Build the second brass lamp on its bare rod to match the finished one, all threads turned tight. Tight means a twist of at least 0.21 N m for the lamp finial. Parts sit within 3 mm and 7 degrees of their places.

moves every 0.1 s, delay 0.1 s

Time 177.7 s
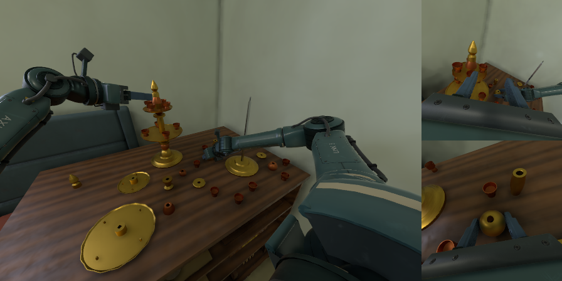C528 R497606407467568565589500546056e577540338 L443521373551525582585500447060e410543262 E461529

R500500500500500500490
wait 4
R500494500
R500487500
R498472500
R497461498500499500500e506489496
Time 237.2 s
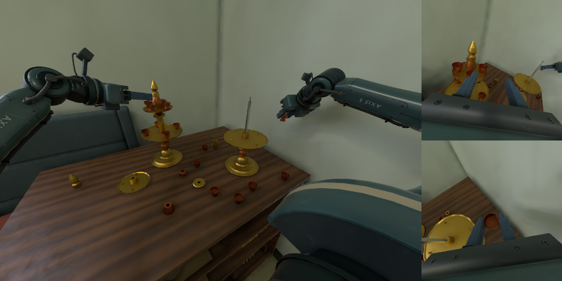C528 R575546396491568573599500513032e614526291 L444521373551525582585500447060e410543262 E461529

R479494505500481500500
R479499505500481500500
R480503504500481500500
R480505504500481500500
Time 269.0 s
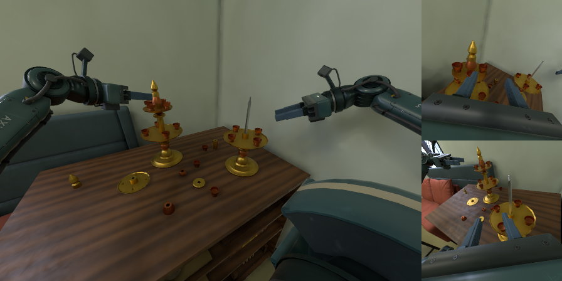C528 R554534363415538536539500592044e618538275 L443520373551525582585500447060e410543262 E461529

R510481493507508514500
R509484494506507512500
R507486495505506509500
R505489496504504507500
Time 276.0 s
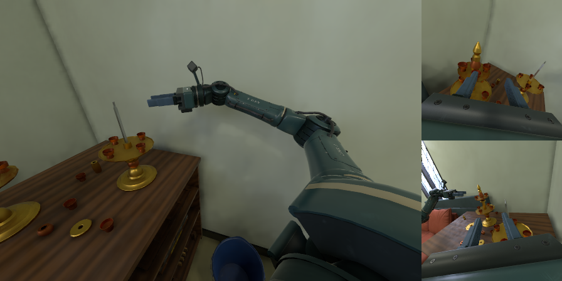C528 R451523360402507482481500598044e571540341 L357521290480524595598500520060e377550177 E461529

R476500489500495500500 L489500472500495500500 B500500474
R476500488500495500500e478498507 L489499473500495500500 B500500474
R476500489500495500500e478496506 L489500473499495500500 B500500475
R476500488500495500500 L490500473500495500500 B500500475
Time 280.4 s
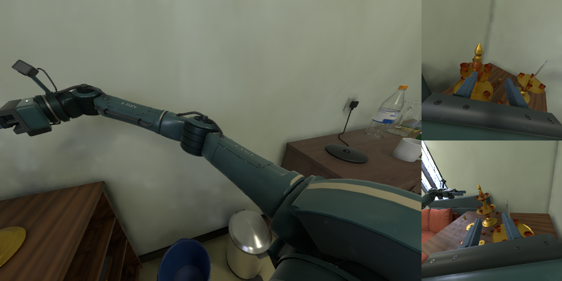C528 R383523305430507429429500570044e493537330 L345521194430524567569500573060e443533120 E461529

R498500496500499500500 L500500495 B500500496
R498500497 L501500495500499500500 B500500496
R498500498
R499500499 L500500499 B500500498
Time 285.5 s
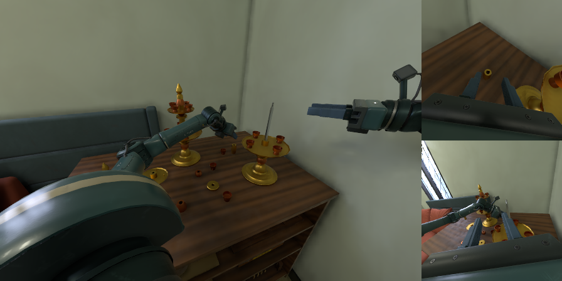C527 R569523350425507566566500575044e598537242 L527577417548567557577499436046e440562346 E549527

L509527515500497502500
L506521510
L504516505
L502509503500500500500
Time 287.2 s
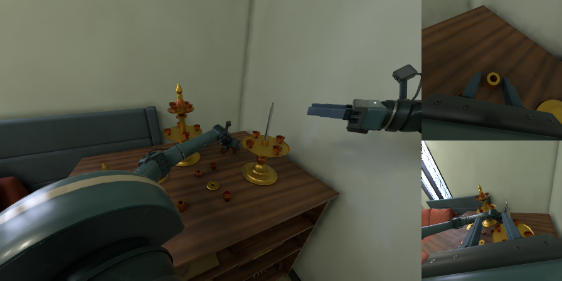C527 R569523350425507565566500575044e598537242 L534600427544568558579500439046e453572346 E549527

hold
L500500500500500500460
L500500500500500500460
L500500500500500500460
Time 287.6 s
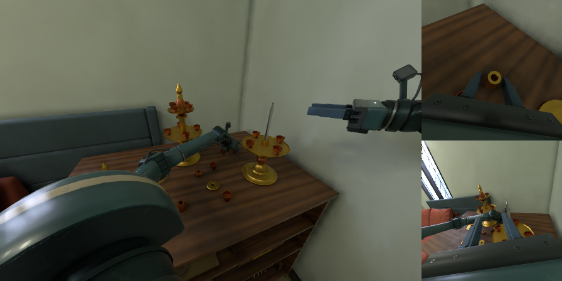C527 R569523350425507565566500575044e598537242 L533601427545568558579500439042e453572346 E549527

L500500500500500500466
hold
hold
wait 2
L500494500
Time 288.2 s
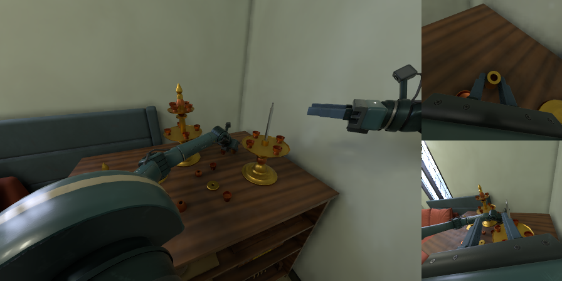C527 R569523350425507565566500575044e598537242 L533601427545568558579500439029e453572346 E549527

L499487500
L497473501
L494463501
L491455501
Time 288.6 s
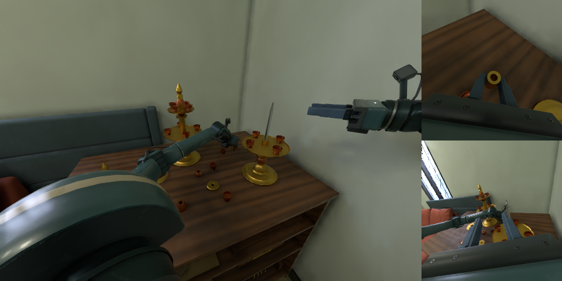C527 R569523350425507565566500575044e598537242 L532593427544568558579500439029e453570347 E549527

L488450501500501499500
L487448501
L487447500500501500500
L491447495
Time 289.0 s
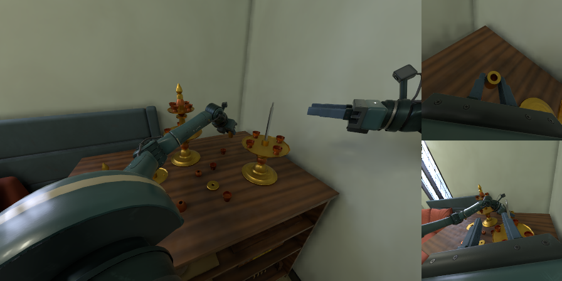C527 R569523350425507565566500575044e598537242 L527573428545568558579500439029e450563348 E549527

L496447491500501500500
L502448485501502500500
L509451479
L516455472500501500500
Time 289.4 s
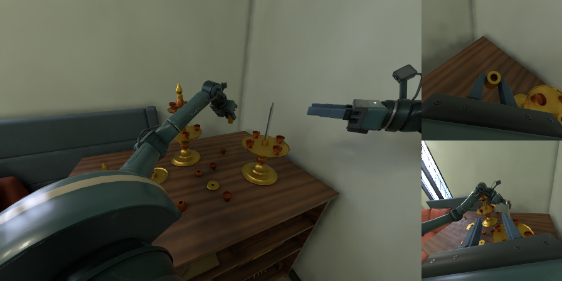C527 R569523350425507565566500575044e598537242 L526551423546568557578500437029e452555350 E549527

L521461469500502500500
L525464466500502500500
L527467465500502500500
L528467463
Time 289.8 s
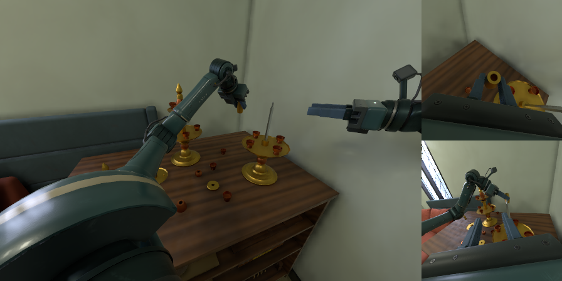C527 R569523350425507565566500575044e598537242 L533536411547568556577500436029e460549352 E549527

L527468463500502500500
L527469464
L527469465500502500500
L525471468
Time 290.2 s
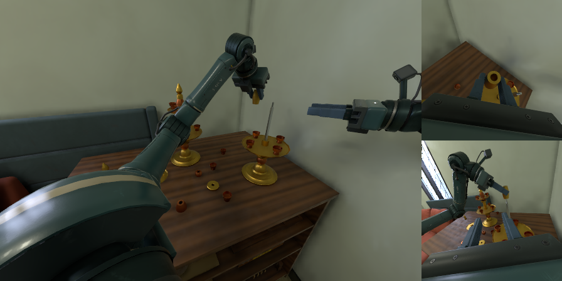C527 R569523350425507565566500575044e598537242 L546521394548568555575500434029e471542352 E549527

L522475472
L517483477500501499500
L514490482e508489497
L508499490500501500500e501494499
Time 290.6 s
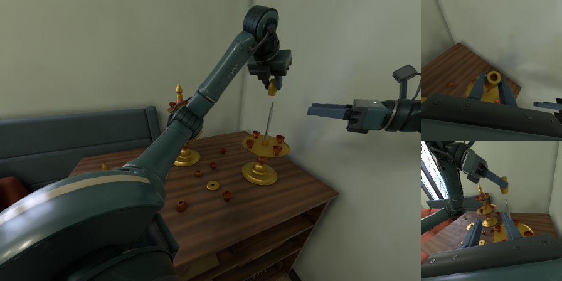C527 R569523350425507565566500575044e598537242 L555512383549568554574500433029e482535350 E549527

L502504496
hold
L500501500
hold
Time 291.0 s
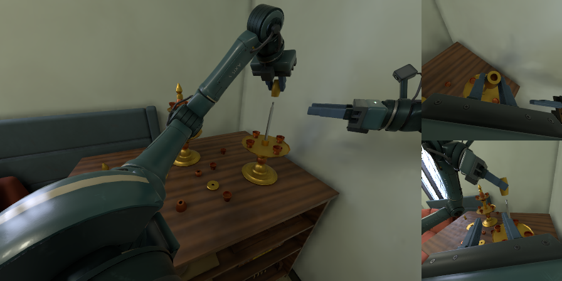C527 R569523350425507565566500575044e598537242 L556513381549568554574500432029e482534350 E549527

hold
L499504501
L499508503
L500511503
L500512501
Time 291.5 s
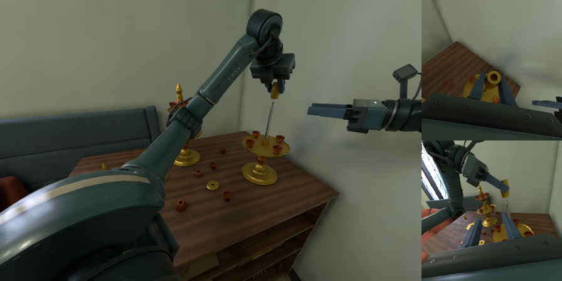C527 R569523350425507565566500575044e598537242 L556516382549568554574500432029e481535351 E549527

L500513500
L499513500
L500514500
L500513500
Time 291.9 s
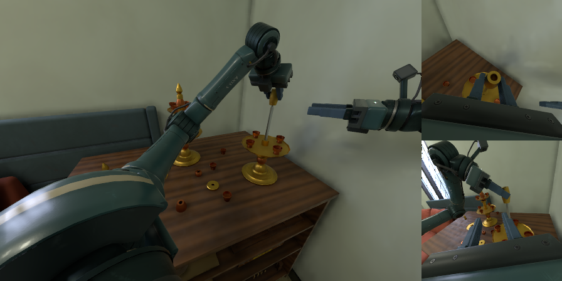C527 R569523350425507565566500575044e598537242 L556522382549568554574500432029e479539351 E549527

L500515500
L499518500
L500527500
L500536500
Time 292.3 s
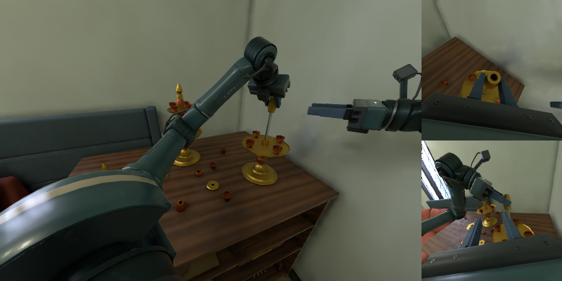C527 R569523350425507565566500575044e598537242 L556529382550568554574500432029e476543352 E549527

L500541500
L500541500
L500536500
L500530500
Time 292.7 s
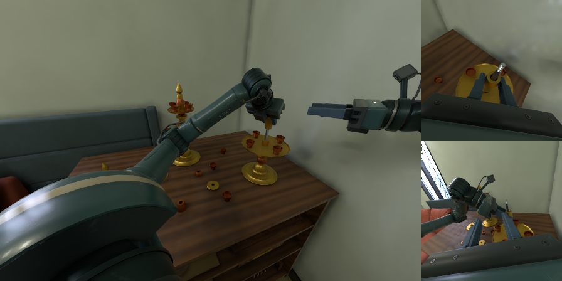C527 R569523350425507565566500575044e598537242 L557546382550568554573500432029e470552352 E549527

L500523500
L500516501
L500511501
L500508501500499500500
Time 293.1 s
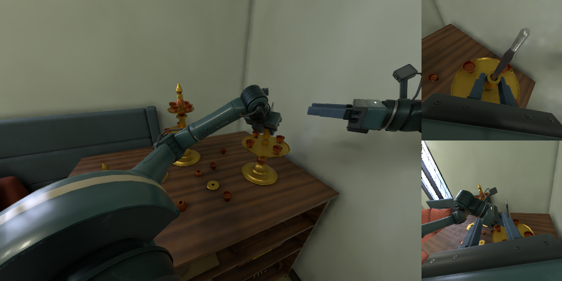C527 R569523350425507565566500575044e598537242 L557555382550568554573500432029e466557351 E549527

L500505500
hold
hold
L500501501500500500512
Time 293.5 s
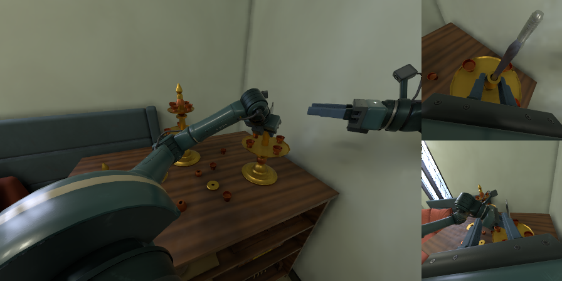C527 R569523350425507565566500575044e598537242 L557557382549568554574500433029e465558351 E549527

L500500500
L499495498
L497489496
L492484491
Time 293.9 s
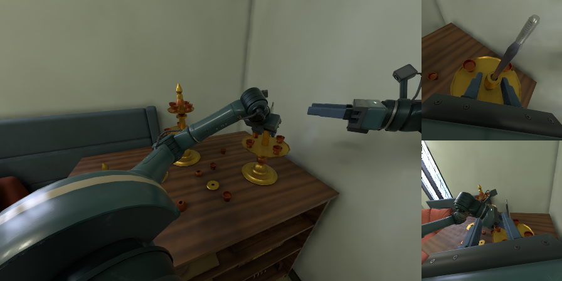C527 R569523350425507565566500575044e598537242 L556556382549568554574500433041e465558351 E549527

L487482486
L481482481500501500500
L475485477500503500500
L468493474500508500500
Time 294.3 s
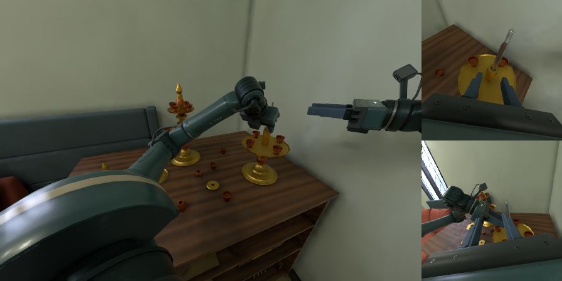C527 R569523350425507565566500575044e598537242 L550548375550568554573500432041e463555352 E549527

L461500472500513500527
L455506471500516499500
L454509472499518499500
L459512476500517500500
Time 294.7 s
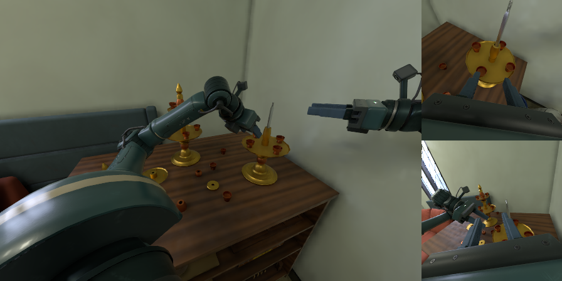C527 R569523350425507565566500576044e598537242 L533549363560567544559500419056e442553348 E549527

L465512479500517501500
L468516482500517501500e440444446
L467522488500518500500e454456445
L466528496500519500500e467475454
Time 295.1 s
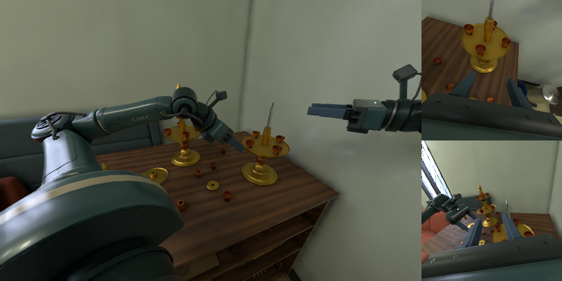C527 R569523350425507565566500576044e598537242 L520555355566569530540501408068e411534329 E549527

L469534503500519500500e480493470
L473540509500519500500
L476543513500519500500
L479544514501519500500
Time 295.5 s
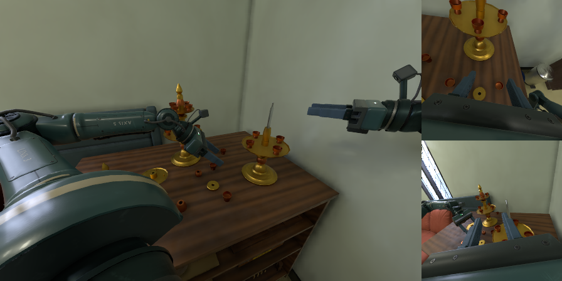C527 R569523350425507565566500575044e598537242 L506571356573568508511500401068e401529315 E549527

L483543513501517500500
L489539510500513501500
L496533505500508501500
L501525501
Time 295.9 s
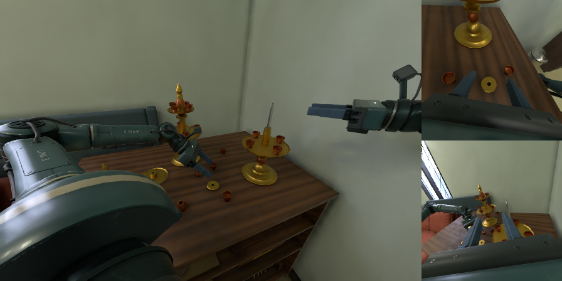C527 R569523350425507565566500575044e598537242 L500587360573568493490500400068e403534319 E549527

L503516500501501500500
L502508501
L501504500
hold
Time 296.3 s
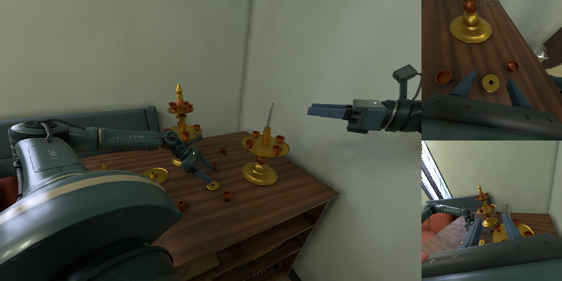C527 R569523350425507565566500575044e598537242 L501594361573568491487500401068e405536322 E549527

hold
hold
L501503499
L503508498
L506515496
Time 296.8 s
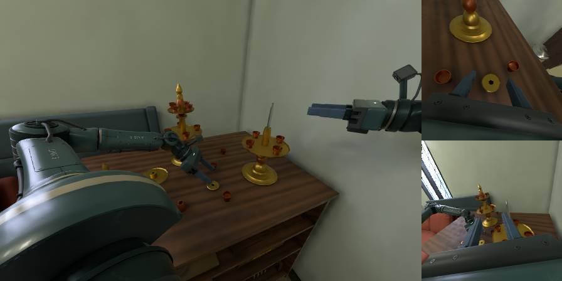C527 R569523350425507565566500575044e598537242 L501595361573568491487500401068e405536322 E549527

L507519496
L505520497
L503518499
L501513499
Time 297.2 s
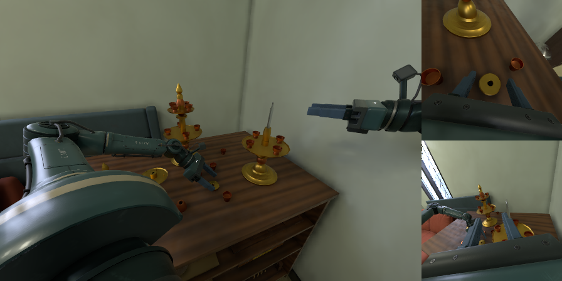C527 R569523350425507565566500575044e598537242 L503603359573568491487500401068e407537325 E549527

L500508499
hold
hold
hold
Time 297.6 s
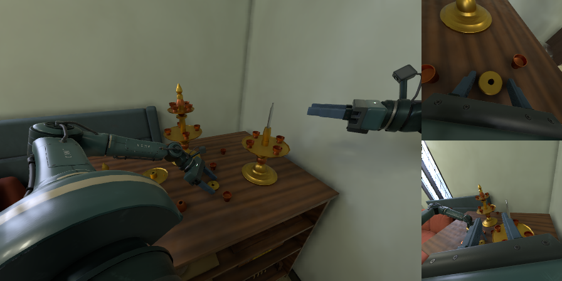C527 R569523350425507565566500575044e598537242 L503606359573568491487500401068e408538326 E549527

L500500500500500501460
L500500500500500501460
L501500500500500500460
L500500500500500500460
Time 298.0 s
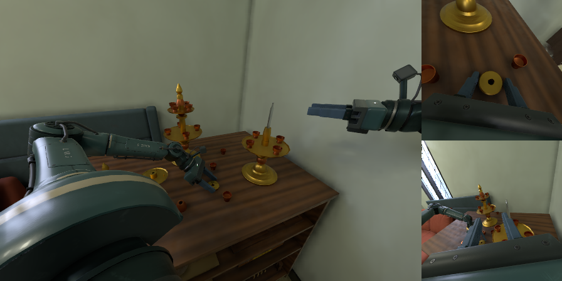C527 R569523350425507565566500575044e598537242 L503606359572568491487500401052e408538326 E549527

L500500500500500500490
L500500500500500500490
L500500500500500500490
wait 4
L500494500
L500486500
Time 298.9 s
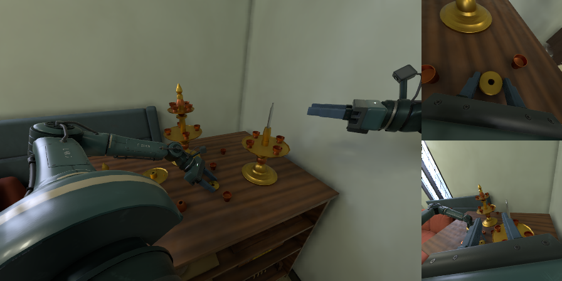C527 R569523350425507565566500575044e598537242 L503606359572568491487500401051e408538326 E549527

L503472501
L507461503
L513453506e499504500
L519449507e506507507
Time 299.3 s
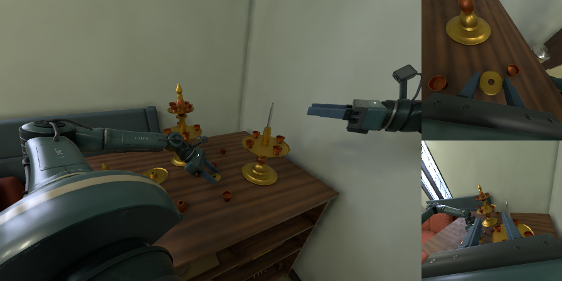C527 R569523350425507565566500575044e598537242 L505593360572569491487500401051e407536324 E549527

L523448509
L523450508499500499500
L524448509
L524448509
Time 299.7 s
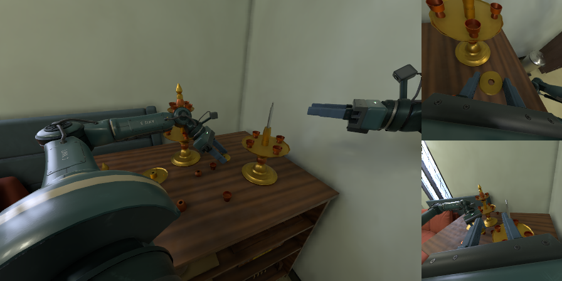C527 R569523350425507565566500575044e598537242 L515571363572568490487500401051e410539329 E549527

L524449509
L524448509
L524449508
L524449508
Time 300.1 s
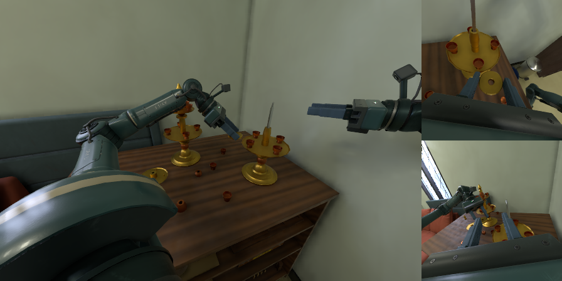C527 R569523350425507565566500575044e598537242 L525549368572568491487500401051e423543340 E549527

L526451509
L528453511500500500500e550485518
L534457512
L538462513
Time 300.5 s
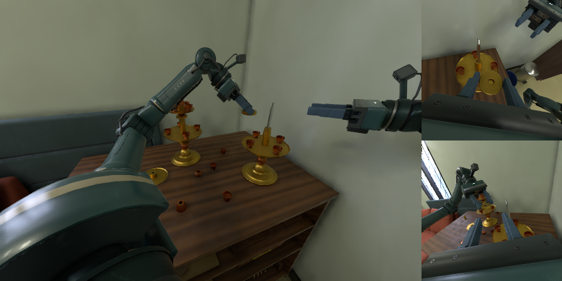C527 R569523350425507565566500575044e598537242 L536529372572569490487500401051e443541349 E549527

L539470514500500499500
L537477514
L532486512
L525493510
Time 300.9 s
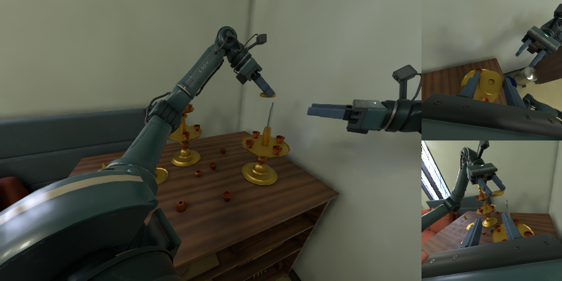C527 R569523350425507565566500575044e598537242 L552516378572568490487500401051e465531352 E549527

L514501506
L505505503
L501505501500500500500
hold
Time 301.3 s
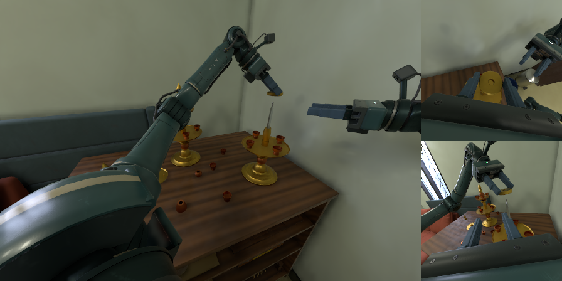C527 R569523350425507565566500575044e598537242 L557516380573568491487500401051e472529351 E549527

hold
hold
L500505501
L500510502
L500514502
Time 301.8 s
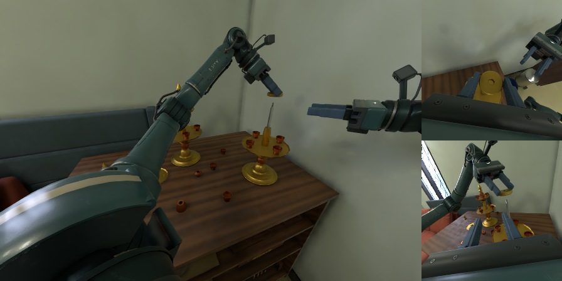C527 R569523350425507565566500575044e598537242 L557517380572568490487500401051e472529351 E549527

L500514500
L500514499
L500515500
L500515501
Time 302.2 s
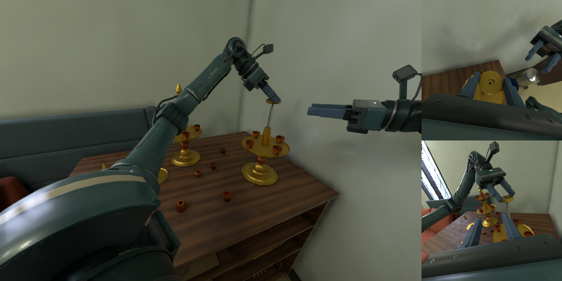C527 R569523350425507565566500575044e598537242 L557524380572568490487500401051e470533352 E549527

L500515500
L499519500
L499523500
L500529500
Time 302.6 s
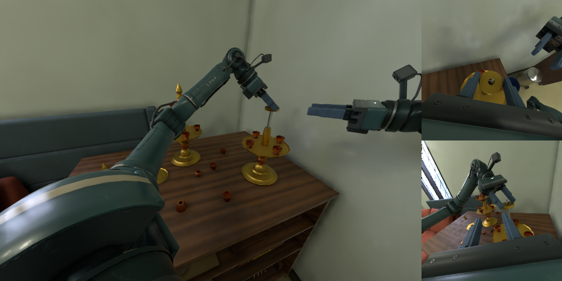C527 R569523350425507565566500575044e598537242 L557531381572568490487500401051e467537352 E549527

L500532500
L500527499
L500520500
L500513500
